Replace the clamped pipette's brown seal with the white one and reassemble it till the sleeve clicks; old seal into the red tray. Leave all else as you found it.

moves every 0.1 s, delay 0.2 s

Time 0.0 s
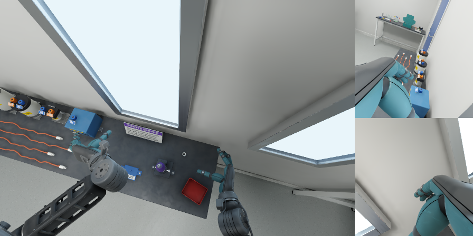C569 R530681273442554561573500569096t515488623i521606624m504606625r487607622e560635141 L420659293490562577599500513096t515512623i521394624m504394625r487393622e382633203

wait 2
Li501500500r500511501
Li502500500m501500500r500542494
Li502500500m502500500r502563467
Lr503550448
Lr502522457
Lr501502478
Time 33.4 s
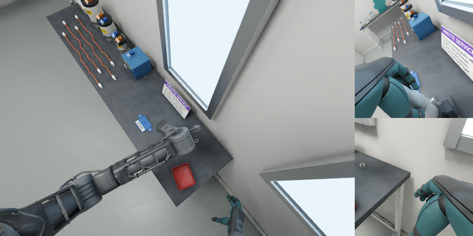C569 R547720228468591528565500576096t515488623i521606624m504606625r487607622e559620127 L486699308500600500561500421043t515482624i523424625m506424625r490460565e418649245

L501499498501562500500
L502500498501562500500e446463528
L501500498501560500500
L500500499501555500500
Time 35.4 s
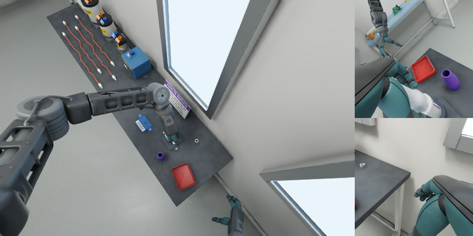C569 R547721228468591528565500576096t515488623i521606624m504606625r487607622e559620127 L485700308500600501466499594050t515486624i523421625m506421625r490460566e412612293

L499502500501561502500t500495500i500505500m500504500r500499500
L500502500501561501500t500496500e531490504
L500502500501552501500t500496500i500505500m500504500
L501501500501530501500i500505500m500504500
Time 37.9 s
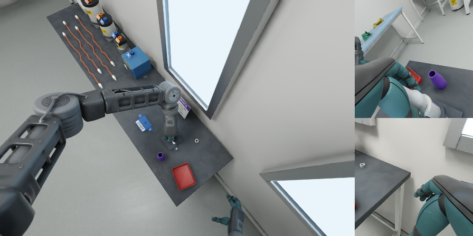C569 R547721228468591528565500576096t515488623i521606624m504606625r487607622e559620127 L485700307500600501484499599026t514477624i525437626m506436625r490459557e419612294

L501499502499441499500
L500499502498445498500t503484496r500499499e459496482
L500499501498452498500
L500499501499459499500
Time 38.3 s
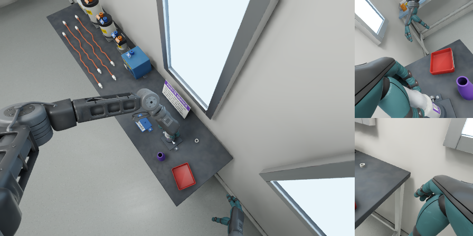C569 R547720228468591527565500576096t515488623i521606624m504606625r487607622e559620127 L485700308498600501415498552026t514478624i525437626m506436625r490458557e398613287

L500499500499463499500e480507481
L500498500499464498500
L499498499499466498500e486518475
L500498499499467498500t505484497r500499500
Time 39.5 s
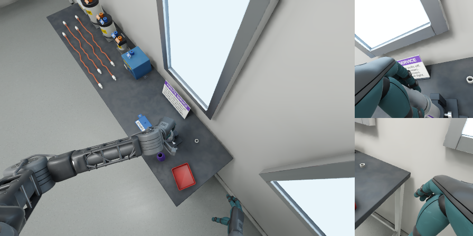C569 R547721228468591528565500576096t515488623i521606624m504606625r487607622e559620127 L485700308499600499488499401026t515477624i524437626m506436626r490457556e398641252

L499499499499438499500
L499500498500452499500t502492499i500505499m500504499e551512488
L500500499500476499500t499500500i501500500m500499500
Lt499502500i500498500m500498500
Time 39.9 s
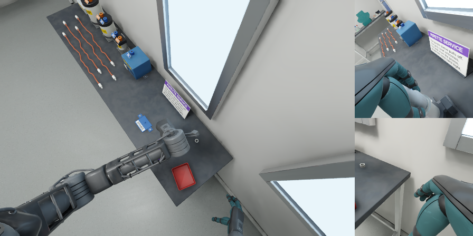C569 R547721228468591528565500576096t515488623i521606624m504606625r487607622e559620127 L485700308499600499560500420026t517477624i523436625m506436626r490457556e417649246

Lt500504500i499496500m500496500
L500500499t500505500i499491500m500491500r500501502
Lt500502500r500501505
Lt500498500i500496500m501496499r500501505
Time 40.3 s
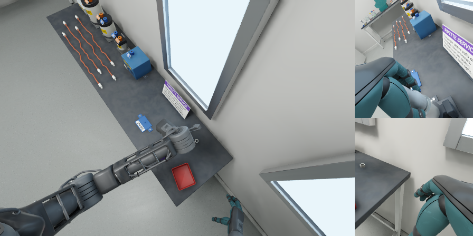C569 R547721228468591528565500576096t515488623i521606624m504606625r487607622e559620127 L485699308500600500569500428033t516481624i523433626m505432626r490457556e424650245

Lr500501505
Lr500501505
Lt499499500r500502504
Lr500501503
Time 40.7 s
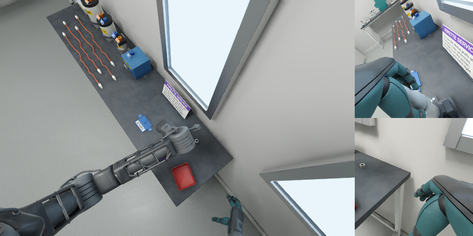C569 R547721228468591528565500576096t515488623i521606624m504606625r487607622e559620127 L485699308500600499569500428038t516480624i523427626m506427625r490459563e424650245

hold
hold
L500500500501525500500t500506500i500494500m500494500
L501500500502550500500
L499500499502560501500e434479518
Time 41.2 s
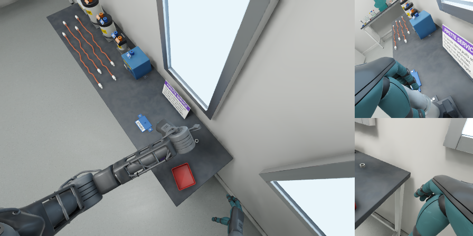C569 R547721228468591528565500576096t515488623i521606624m504606625r487607622e559620127 L485699308500600499569500428038t515479624i523427626m506427625r490460566e424650245

L501499499502561500500
L502500498501562500500
L501500498501561500500
L501499499501557499500e464458535
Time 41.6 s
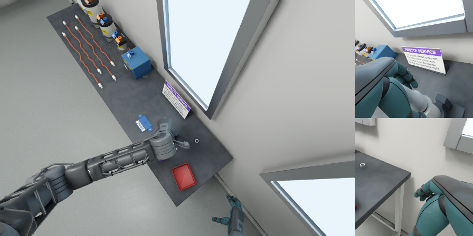C569 R547721228468591528565500576096t515488623i521606624m504606625r487607622e559620127 L485700308499600500486500401049t515485624i523421626m506421625r490460566e394639254

L501500499501553499500
L500500499501546499500
L500500500500539499500
L500500500500535499500
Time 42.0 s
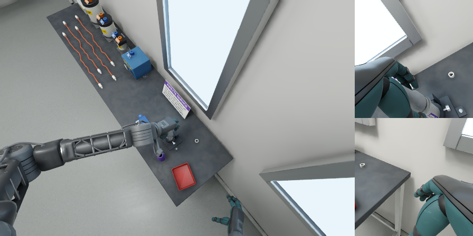C569 R547721228468591528565500576096t515488623i521606624m504606625r487607622e559620127 L485700307499600500424499436049t515485624i523421626m506421625r490460566e385626265

L500500500500533500500
L500501500501533500500
L500501500501533500500
L500501500500533500500
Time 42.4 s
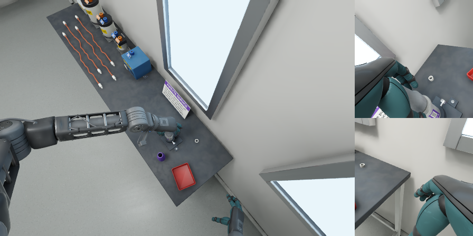C569 R547721228468591528565500576096t515488623i521606624m504606625r487607622e559620127 L485700308499600500401499484049t515485624i523421626m506421625r490460566e385614278

L500501499500537500500
L500501500500545500500
L499501500501552501500
L499501500501557500500e546501520
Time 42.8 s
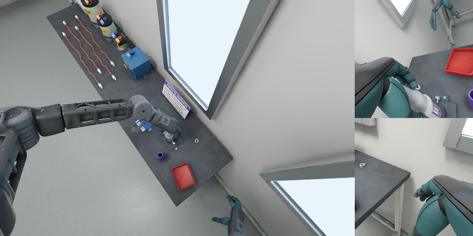C569 R547721228468591528565500576096t515488623i521606624m504606625r487607622e559620127 L485700308500600500406500534049t515485624i523421626m506421625r490460566e392612285

L499501500500560500500
L500501500501561501500
L499502499501561501500t500498500e552495512
L499502500501561501500t501493500i500503500m500502500r500500499
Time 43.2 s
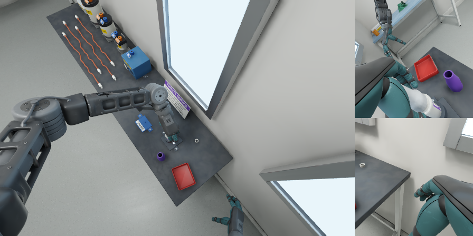C569 R547720228468591528565500576096t515488623i521606624m504606625r487607622e559620127 L485699308501600500460500592049t515485624i523421626m506421625r490460566e410613292

L499502501501562501500t500495500i500505500m500504500r500501500
L500502500501562501500m500505500e535489506
L500501500501557501500t500496500i500506500m500505500r500500501
L500501500501536501500t500496500i500506500m500505500
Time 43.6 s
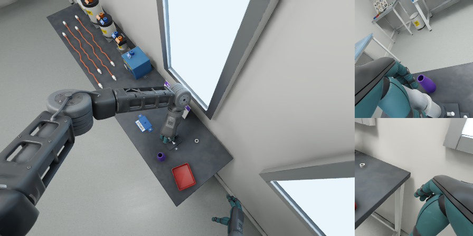C569 R547721228468591528565500576096t515488623i521606624m504606625r487607622e559620127 L485699308501600500547500588042t515480624i523424626m506423625r490460565e429610296

L501502500501514501500t500496500i500506500m500505500
Lt500501500i500506500m500505500
Li500506500m500505501
Li500506499m500505500
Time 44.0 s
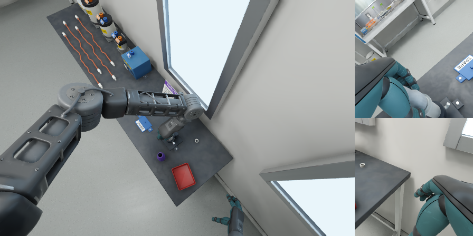C569 R547721228468591528565500576096t515488623i521606624m504606625r487607622e559620127 L484699308501600500586500551033t515478625i523431626m506429625r490460566e435607298

Li500501500m500505500
Lm500506500
Lt500496499i500503499m500501499
Lt501490498i500506498m500504498r500500498
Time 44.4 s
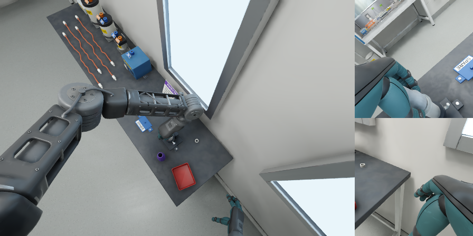C569 R547721228468591528565500576096t515488623i521606624m504606625r487607622e559620127 L484699308500600500586500551030t515480625i524435626m506435626r490460566e435607298

Lt501484497i499509498m499506497r500500497
L502501499t501483497i499509498m499508497r500500497
L502501499501496500500i498510498r500500497
L502501499500477500500i498510497m500508497r500500497
L502501499500455500500t502484496r500500497
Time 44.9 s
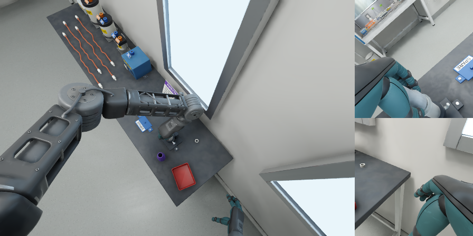C569 R547721228468591528565500576096t515488623i521606624m504606625r487607622e559620127 L484699308500600500585500553026t514477624i524436626m506436625r490460563e435607297

L502501499499444500500r500500497e477510495
L503501500499442500500
L502500501499442500500r500499497
L502500501499441500500e456507491
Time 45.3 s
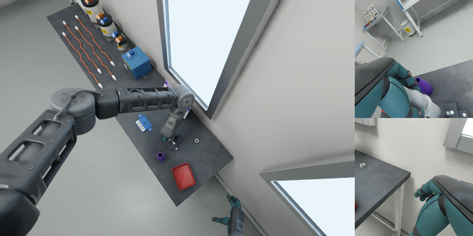C569 R547721228468591528565500576096t515488623i521606624m504606625r487607622e559620127 L484699308500600500528500596026t515477624i524436626m506436625r490460559e426611296

L502500502499441500500
L501499502499442499500t502483496r500499499
L501499502499442499500e451500482
L500499502499443499500
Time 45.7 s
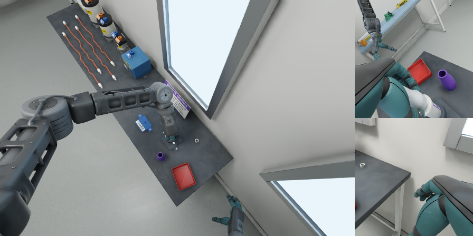C569 R547720228468591528565500576096t515488623i521606624m504606625r487607622e559620127 L485699307499600501455499590026t515477624i524436626m506436625r490459557e412613292

L500499502499449499500r500499499
L500499501499457498500e471493488
L500498501499461498500e477497487
L500498500499463498500e480508480
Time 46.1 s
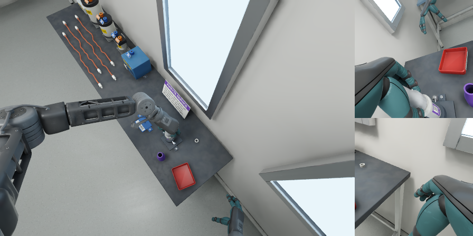C569 R547721228468591527565500576096t515488623i521606624m504606625r487607622e559620127 L485700308498600501406498533026t514477624i524436626m506436625r490457556e394612285

L499498500499465498500
L499498500499467498500
L500498500499465498500
L500498499500462498500
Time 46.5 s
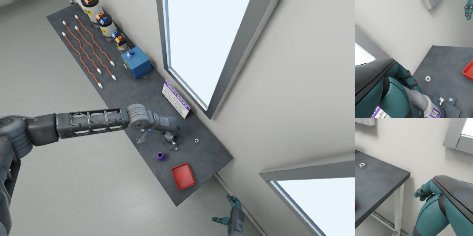C569 R547721228468591527565500576096t515488623i521606624m504606625r487607622e559620127 L485700308498600500402498481026t514477624i524436626m506436626r490457556e386614279

L499498500500459498500
L499498500500453498500t505483496
L499498500500446498500
L498498500500442498500
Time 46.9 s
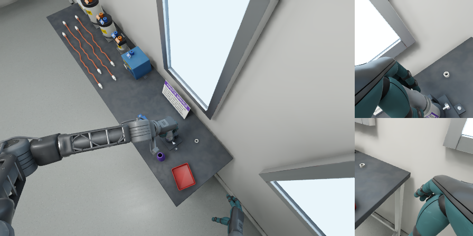C569 R547721228468591528565500576096t515488623i521606624m504606625r487607622e559620127 L485700308498600499427498431026t513477624i524436626m506436626r490457556e385625267

L498498500500441498500e543536469
L498498500500441498500
L498499500500441499500
L499499499500441499500e561520483
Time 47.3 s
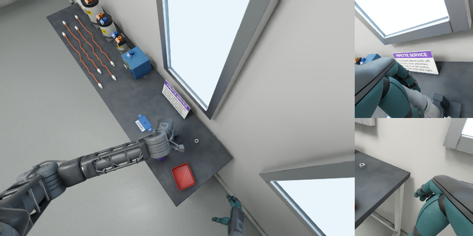C569 R547721228468591528565500576096t515488623i521606624m504606625r487607622e559620127 L485700308499600499512499401026t515477624i524436626m506436625r490457556e404644250

L500499500500442499500
L500499499500459500500
L501499499501482501500
L500499500501495500500
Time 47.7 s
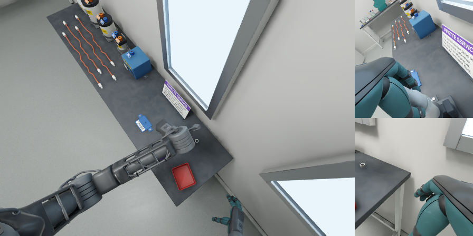C569 R547721228468591528565500576096t515488623i521606624m504606625r487607622e559620127 L485699308500600499574499433026t516477624i524436626m506436625r490457556e423650245

Lt500485497i498511497m500506498
Lt500489498i499509498m500504499
L501495500
L500488500
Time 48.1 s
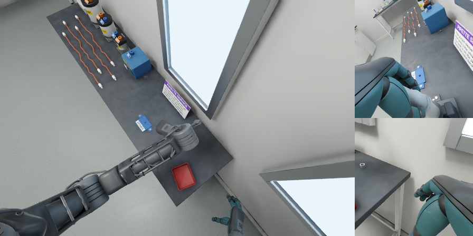C569 R547720228468591528565500576096t515488623i521606624m504606625r487607622e559620127 L485699307500600500580500440026t516477624i524436626m506436626r490457556e429650244

L500483500500507500500i498509497m500505498
L500482500501515500500
L499484500501525501500e471495509
L500484500501533501500e462492512
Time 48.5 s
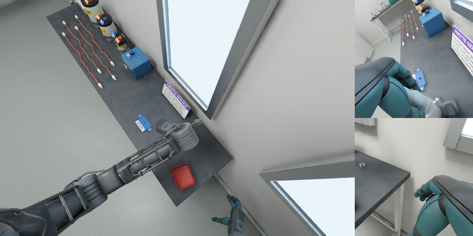C569 R547720228468591528565500576096t515488623i521606624m504606625r487607622e559620127 L485694307500600500575500434027t516478625i524436626m506437626r490457556e427650244

L500483501501536500500e459490512
L500484500500537500500t500486497e459488511
L500489499500527500500t500485496i499509497m500505498e471489508
L500495500t500484496i499510497e487495504
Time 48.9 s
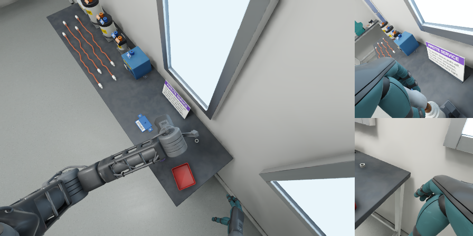C569 R547721228468591528565500576096t515488623i521606624m504606625r487607622e559620127 L485687308500600500537500407027t516478625i524436626m506437626r490457556e413647248

L501499500t501487497i499508497m500504498
Lt501489498i499507498
hold
Lm500504499
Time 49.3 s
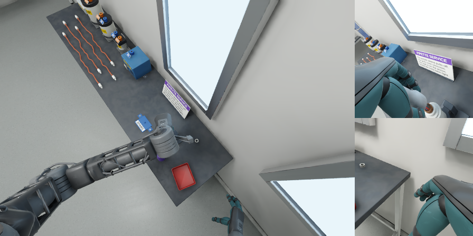C569 R547720228468591528565500576096t515488623i521606624m504606625r487607622e559620127 L485685308500600500520500402027t515478624i524436626m506436626r490457556e405644251

Li498508498
L500500501
hold
hold
hold
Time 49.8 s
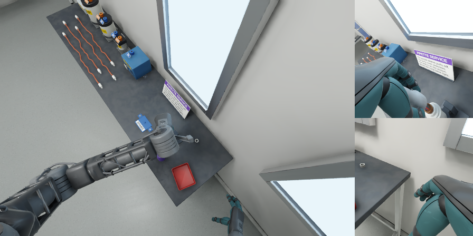C569 R547720228468591528565500576096t515488623i521606624m504606625r487607622e559620127 L485685308500600500521500402027t515478624i524436626m506436626r490457556e406644251

L478502499
L457505497
L451513497
L460523498e463484488
L469535499t501487497e473487490
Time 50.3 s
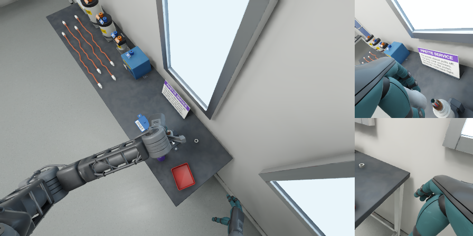C569 R547720228468591528565500576096t515488623i521606624m504606625r487607622e559620127 L476686307500600500521500402027t515478624i524436626m506436626r490457556e397642248

L473543500t501488498e483492490
L481548500e494498491
L488550500e502503493
L495552500e510508494
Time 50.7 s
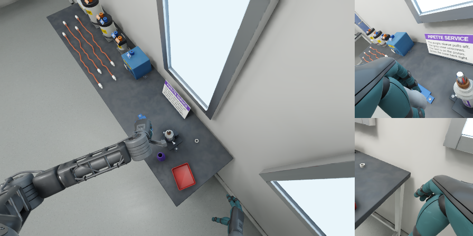C569 R547721228468591527565500576096t515488623i521606624m504606625r487607622e559620127 L460702307500600500521500402027t515478624i524436626m506436626r490457556e385637242

L499552500t501486497i499509497m500505498e516511496
L501547500t501485497
L501540500t501484496i498510497m500506498
L501530500
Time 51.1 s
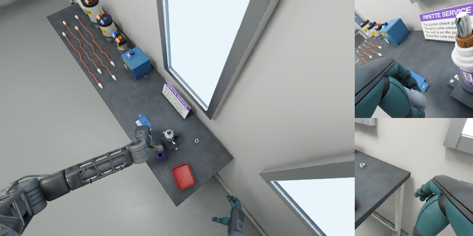C569 R547721228468591528565500576096t515488623i521606624m504606625r487607622e559620127 L458722307500600500521500402027t515478625i524436626m506436626r490457556e389640241

L501520500t501488498i499507498m500504499
L500510501t500496499i500503499m500501499
Lt500501500i501499500m500499500
L499503499t500503500i500496500m500496500
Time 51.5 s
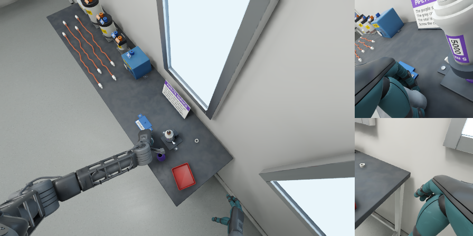C569 R547721228468591528565500576096t515488623i521606624m504606625r487607622e559620127 L458735306500600500520500402027t515478624i524436626m506436626r490457556e395643240

Lt500504500i500494500m500494500
Lt501508500i500488500m500488500r500502504
Lt501506500r500501505
Lt501500500i500494500m500494500r500501505
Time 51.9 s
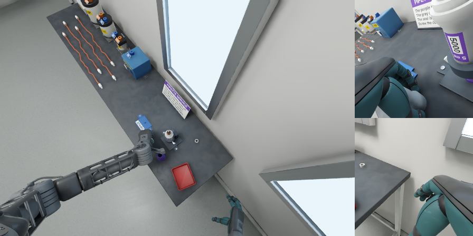C569 R547721228468591528565500576096t515488623i521606624m504606625r487607622e559620127 L458736307500600500520500402034t514482625i524433626m506433626r490457556e396644240

Lt500496500r500501506
Lr500501505
hold
Lr500500502
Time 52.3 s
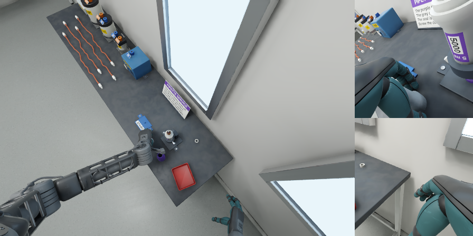C569 R547721228468591528565500576096t515488623i521606624m504606625r487607622e559620127 L458736307500600500520500402046t515484625i524424626m506423626r490459563e396644240

hold
hold
L499480497
L499458497e478489501
L499446498e476486504
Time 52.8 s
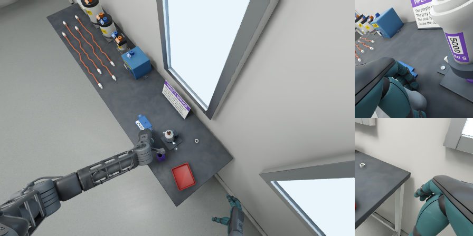C569 R547721228468591528565500576096t515488623i521606624m504606625r487607622e559620127 L458733306500600500521500402045t515483625i524424626m506423626r490460566e394643240

L501446499t500495500i500505500m500505500
L506448499t500491499i499505499m500505499r500500499
L511450499t500496500i500504500m500504500r500501500
L518451501t501489498i499507499m500506498r500500499e503499510
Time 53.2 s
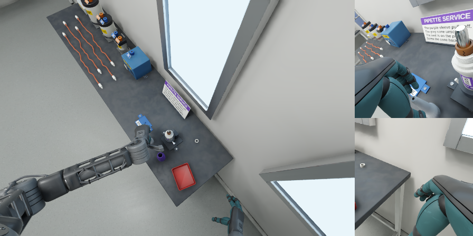C569 R547721228468591528565500576096t515488623i521606624m504606625r487607622e559620127 L459713306500600500521500402039t515480625i524426626m506426626r490460566e387639241

L523453502t500501500i500499500m500501500r500500501
L530461502501500500500i500499500
L536472501503500501500
L541487501504500501500
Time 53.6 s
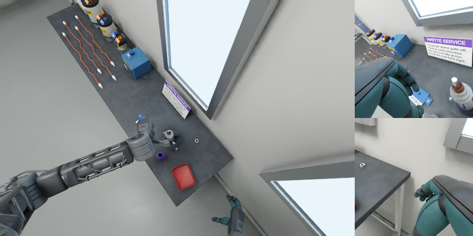C569 R547721228468591528565500576096t515488623i521606624m504606625r487607622e559620127 L467693307500600500521500402029t516474624i523430625m506430625r490460566e388638244

L541500501505500501500
L528515500t501491498i500504499m500504499r500500498e525509504
L513526500t500498500i500502500m500502500r500500499
L502528501t501488498i499505499m500505499r500500499
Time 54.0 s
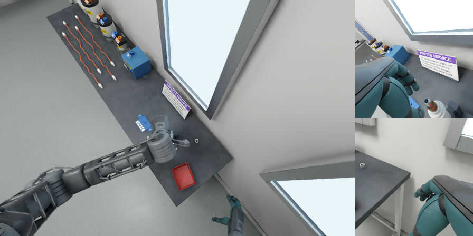C569 R547721228468591528565500576096t515488623i521606624m504606625r487607622e559620127 L484689307499600506521506402033t515477624i524429625m506429625r490460567e403645247

L500523500t499503501i500498501m500499501r500500501
L500513500t500490497i500505499m500506498r500500499
Lt499507502i501499501m500498501r500500501
L499501500t500506501
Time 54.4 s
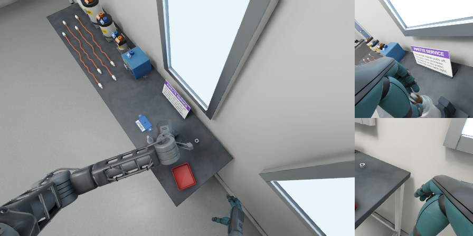C569 R547720228468591528565500576096t515488623i521606624m504606625r487607622e559620127 L485699307499600506521507402024t516471623i523432625m506433625r490460566e406646247

Lt500506501i500503500m500503501r500500501
Lt500501500i500505500m500505500
Li500505500m500505500
Li500504500m500505500
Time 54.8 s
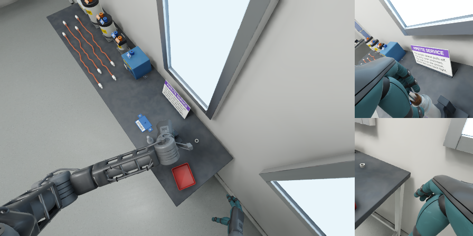C569 R547720228468591528565500576096t515488623i521606624m504606625r487607622e559620127 L485700307499600507521507402026t515475624i524434625m506435625r490460566e406646246

Lt500497500i500501500m500501500
Lt501485496i499506498m500506497r500500498
Lt500491498i499503499m500502498r500500497
Lt500495499i499503499m500503499
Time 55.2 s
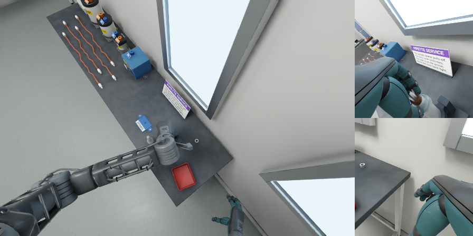C569 R547720228468591528565500576096t515488623i521606624m504606625r487607622e559620127 L485700307499600507521507402019t515473624i524438625m506439625r490460566e406646246

hold
Lt500495499i500504499m499504499r500499499
Lt501493498m499505498r500499499
Lt501491498i499505499m500506498r500500498
Lt501490498
L500500500t501489497i499506498m500507497r500500499
L501498500t501488497
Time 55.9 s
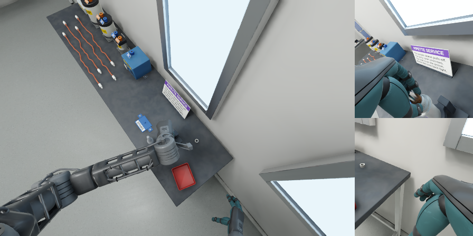C569 R547720228468591528565500576096t515488623i521606624m504606625r487607622e559620127 L485699307499600507521507402014t515469624i523440625m506440625r490459562e406646246

L501495500t501487496i499507497m499508496r500499499
L501491500t501486496r500499498
L501488500t501485495i498509497m500510496
L500487501t501484495i498510497m500508497
L500487501t501483495i498511497
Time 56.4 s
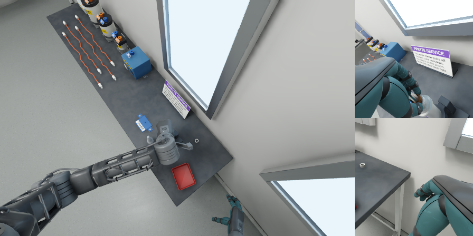C569 R547720228468591528565500576096t515488623i521606624m504606625r487607622e559620127 L485698307498600506521506402012t516468624i524440625m505442624r490458560e406646247

L500487501t501482494i498511496m500509496
L500485500t501480493i498512496m500510496
L500488500t501479492i498513495m500511495r500500499
Lt501478491
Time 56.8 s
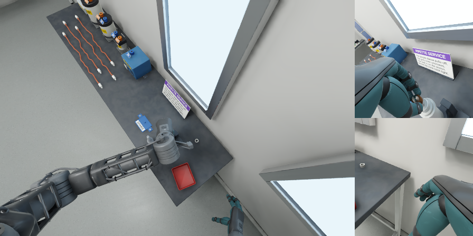C569 R547720228468591528565500576096t515488623i521606624m504606625r487607622e559620127 L485694307499600506521506402011t515468624i523441625m506442625r490458559e406646247

Lt502476491i498513495m499512494
Lr500500499
L500498500t503475490i497513495m498513493r500499498
L500489499500501500500t503478492i497511496m499511494e497498504
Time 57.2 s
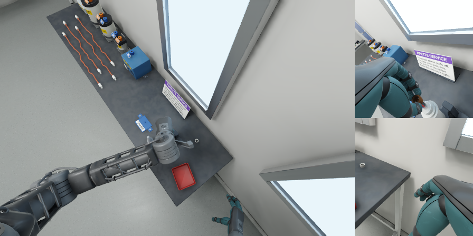C569 R547720228468591528565500576096t515488623i521606624m504606625r487607622e559620127 L485691307499600507521507402011t514468624i524442625m507442625r490458558e406646247

L502480495500502499500t503480493i497510496m499510495e496497504
L507482482500505496500t502482494m500509496e492498496
L513494469500508493500t502483494i498509496m500508496r500500499e488499488
L515511462500511491500t502484495i498509497e485500484
